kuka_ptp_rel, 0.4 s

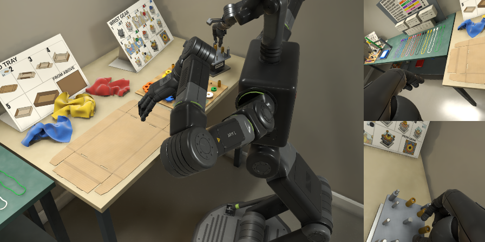R joints 35 118 -62 112 61 -44 78, 281 -633 164, -1 -2 -100, 60 -80 1, 16, tips 15 25 125, 15 68 125, 7 43 69, -10 41 62, -21 39 56. L joints 138 64 -86 140 -78 107 -87, 276 239 387, 0 1 -100, -94 -34 0, 96, tips 15 12 123, 21 -106 124, 4 -106 125, -13 -107 122, -28 -104 102. Torso joints 325. Base. Camera -34 1056 1069, 23 -74 -64, -96 -27 -3

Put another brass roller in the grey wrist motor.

R: PTP_REL {A1 -1.10, A2 -9.05, A3 4.56, A4 9.92, A5 -11.06, A6 -12.67, A7 13.19}
R: GRIP(14.2)
R: SET_middle({middle_x 0.1, middle_y -0.7, middle_z 2.0})
R: SET_ring({ring_x 0.0, ring_y -0.2, ring_z 2.3})
R: SET_little({little_x 0.1, little_y -0.6, little_z 2.0})
